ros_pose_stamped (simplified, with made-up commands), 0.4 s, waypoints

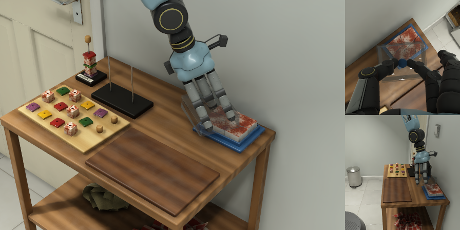R 827 179 111, 37 -12 -92, -30 -95 1, 19, tips 0 -22 176, 30 95 176, 0 20 178, -30 96 176. Camera 146 -836 967, 39 70 -60, 87 -49 1
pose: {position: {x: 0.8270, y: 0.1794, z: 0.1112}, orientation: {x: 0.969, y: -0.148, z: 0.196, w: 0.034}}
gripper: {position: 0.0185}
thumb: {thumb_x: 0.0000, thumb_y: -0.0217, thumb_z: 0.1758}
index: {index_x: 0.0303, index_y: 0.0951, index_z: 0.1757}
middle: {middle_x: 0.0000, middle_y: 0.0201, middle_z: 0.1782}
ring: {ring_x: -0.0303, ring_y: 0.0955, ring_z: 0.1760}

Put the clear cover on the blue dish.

pose: {position: {x: 0.8560, y: 0.1592, z: 0.1101}, orientation: {x: 0.980, y: 0.019, z: 0.199, w: 0.001}}
gripper: {position: 0.0041}
thumb: {thumb_x: 0.0000, thumb_y: -0.0152, thumb_z: 0.1738}
index: {index_x: 0.0303, index_y: 0.0952, index_z: 0.1757}
middle: {middle_x: 0.0000, middle_y: 0.0100, middle_z: 0.1750}
ring: {ring_x: -0.0303, ring_y: 0.0959, ring_z: 0.1753}
